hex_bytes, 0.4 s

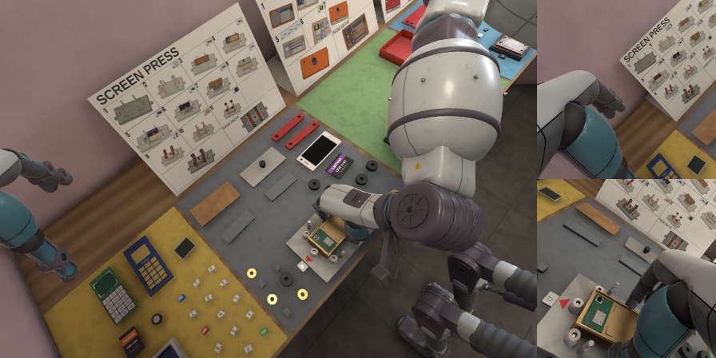R 90 592 199, 0 100 0, -70 0 72, 34, tips 21 20 153, 21 93 155, 9 55 78. L -314 322 127, 0 100 0, 43 0 -90, 119, tips 21 14 152, 30 -130 154, 6 -130 154. Camera 648, -9 88 47, 99 10 0

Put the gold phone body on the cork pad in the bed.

80780584C7E286181ED868008008008008008008008008007FF7FF800800800800000800800800800800800800800800
